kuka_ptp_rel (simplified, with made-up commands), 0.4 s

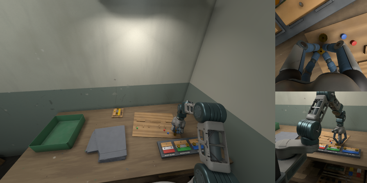R joints 73 -59 39 97 0 45 -32, 515 -261 29, 0 0 -100, 95 31 0, 18, tips 0 -19 156, 18 0 156, 0 18 156, -19 0 156. Torso joints 576. Base. Camera 30 152 772, 85 -10 -52, -12 -99 0

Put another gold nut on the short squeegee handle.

PTP_REL {A1 1.64, A2 -3.46, A3 -7.73, A4 4.23, A5 -0.01, A6 3.36, A7 -10.13}
GRIP(2.9)
SET_thumb({thumb_x 0.0, thumb_y 1.0, thumb_z -0.5})
SET_index({index_x -1.4, index_y 0.0, index_z -1.4})
SET_middle({middle_x 0.0, middle_y -1.8, middle_z -0.9})
SET_ring({ring_x 1.8, ring_y 0.0, ring_z -1.4})
